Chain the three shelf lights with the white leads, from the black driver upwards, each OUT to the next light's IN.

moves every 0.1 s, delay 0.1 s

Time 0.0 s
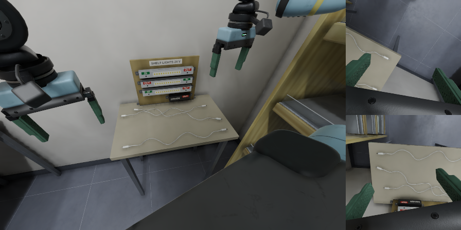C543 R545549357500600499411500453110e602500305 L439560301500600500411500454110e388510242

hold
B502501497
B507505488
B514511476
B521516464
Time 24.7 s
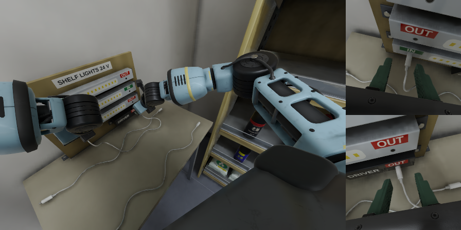C543 R456606373455575549566490575040e552539331 L414589319439574529552509585040e398519251

R508503511500518502500 L488511484501482500500
R509502510500518502500 L489510483501482500500
R510501510500518501500 L489509482501482501500e500505502
R510502509500518501503 L490510482501482501503e499505501
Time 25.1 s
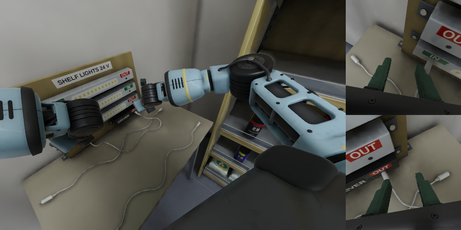C543 R461607378469574559584492554043e550541331 L409593311433573513528508596043e398522252

R510502509500518501500 L490511483501482500500e499508502
R510502509500518501500 L489511483501482500500e497507500
R510501510500517502500 L490509483501483500500e495509499
R510501509500517502500 L491509483501483500500e495509499
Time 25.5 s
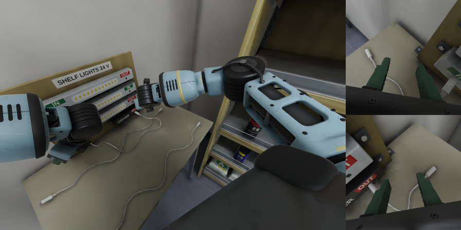C543 R465608382484574566595494530046e546542330 L405597304432573496501506600046e397525252

R511504508499518501500 L491511483501482500500e495508498
R510501509500518501503 L490509483501482500503
R510502508500517501500 L491510482501483500500
R510502508500517501504 L491510483501483501500
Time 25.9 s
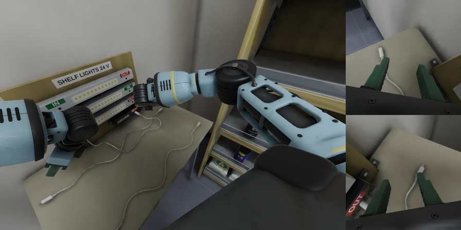C543 R470609386501574567600496503049e541544329 L401602296435573479474504597049e395529251

R510502508500518502500e485503496 L491510483501482501500
R510502508500518502500 L491511483501482500503
R510501508500518501500 L491510483502483500500
R510502506500517501500 L492510484502483500500
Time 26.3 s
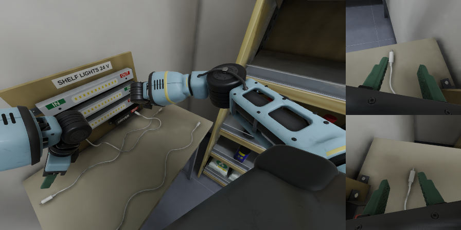C543 R474610389517574565597498476051e535546328 L397606289442573464449502586052e391533250

R509502506500516501500 L493509485501484500500
R508502506500514501503 L494507487501486500500
R505501504500510501500 L496506491500490500500
R503500502500505501500 L497503495500494500500
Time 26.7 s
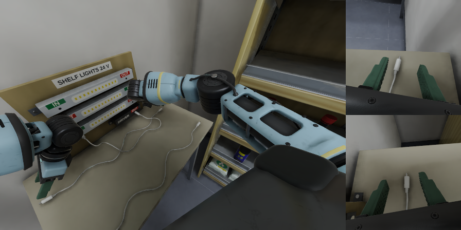C543 R478610392530574560589500455054e528549325 L394610283452574454431500573052e388537246

R502501501500502500500
hold
L501500500
hold
hold
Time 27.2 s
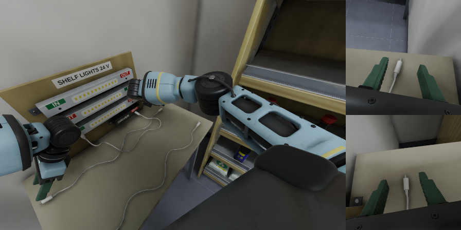C543 R478611392532575559588500452054e527550325 L393610282453574452429501570052e387538246

hold
R500510502500500500492 L499504499500504500497
R500520503500500500482 L499509498500508500500e500499500
R500526503 L499514497500511500494
R500525504500500500493 L499515496501513500488
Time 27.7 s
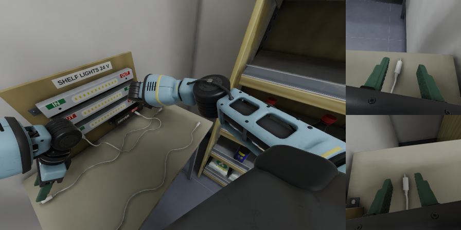C543 R478615393532575558588500452036e525553324 L393612281450574455433501574049e387538246

R501522503 L498516496501513500500
R500516500 L499516497500511500492
R500509500 L500516498500507500500
L500515499500503500500
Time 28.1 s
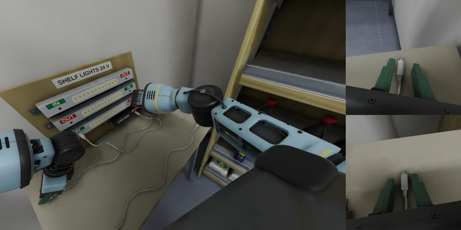C543 R479624394532575558588500452029e523559322 L393619280443574465448500585029e386539245

L500509500
L500503500
hold
R500500500500500500471 L500500500500500500471
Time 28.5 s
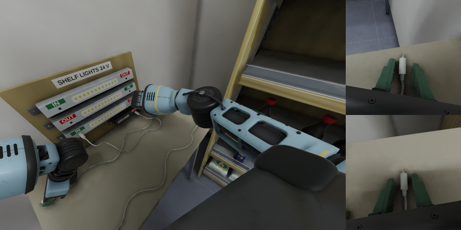C543 R479625394532575558588500452029e522560322 L393623280442574467450500587029e386542245

hold
hold
hold
hold
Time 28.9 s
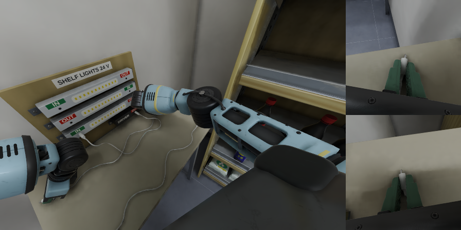C543 R479625394532575558588500452011e522560322 L393623280442574467450500587010e386542245

R500500500
hold
hold
R500488500 L502490498
R499476499500499500500e507482506 L505479498501501500500
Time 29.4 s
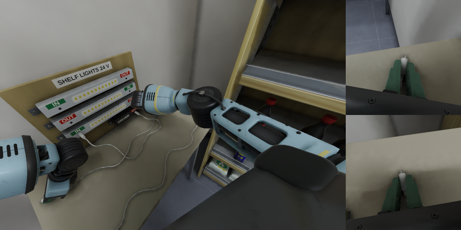C543 R479625394532575558588500452011e522560322 L393623280442574467450500587010e386542245

R497468497500494499500e514474509 L512469501503503500500
R495468493500489499500 L521465506504505500500e504475500
R494476491500485499500 L529470515507508499500e509479506
R492486490501483499500 L534477523510511499500e513483510
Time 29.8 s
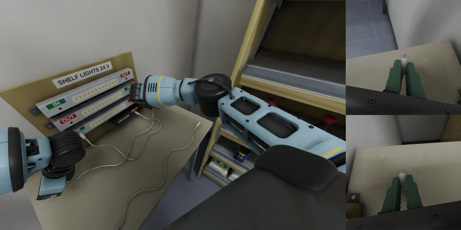C543 R478615393529574561591499458011e528550325 L397614280441575471453497588010e386534244

R491494489500482498500 L536483524511513499500
R489489490501481499500 L536481527512513499500
R491495487500481498500 L536485525511513499500
R491493488500482498500 L534483527512513499500
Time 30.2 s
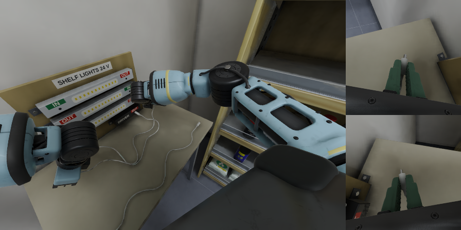C543 R473608388511573567599498486011e537544329 L413603291439579496471482594010e392528249

R490492489500482499500 L531485529512513499500e516490510
R490493488500481499500 L526486532512513499500e514490508
R491492488500481498500 L521487535512513499500e513492507
R490491488501482498500 L517488538512513499500e509495505
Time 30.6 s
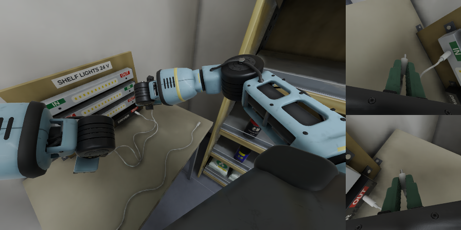C543 R469605382494573568599495515011e545540330 L427596303441578522489466593010e399524253

R490493487500482499500 L513491541512513500500e505500504
R491493487500481499500 L510492542511514500500e503502503
R491492487500481499500 L508492543511514499500
R491493486500482498500 L507492543512513499500
